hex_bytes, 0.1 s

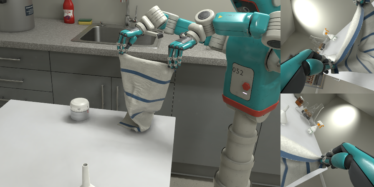R -43 308 939, -33 90 -28, -75 -43 -50, 0, tips 9 27 83, 13 34 83, 2 34 83, -8 29 81, -18 30 73. L 103 309 839, -22 94 -24, 79 32 53, 0, tips 12 -27 83, 15 -34 83, 5 -30 84, -8 -28 80, -18 -30 72. Camera 1452, 2 43 90, 100 -4 0

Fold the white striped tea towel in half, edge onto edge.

7CD8767887AA83F782FE980080080080080080080080080080080080080080080087F83273C7DD7F7734FFF800800800800800800800800800800800800800800800
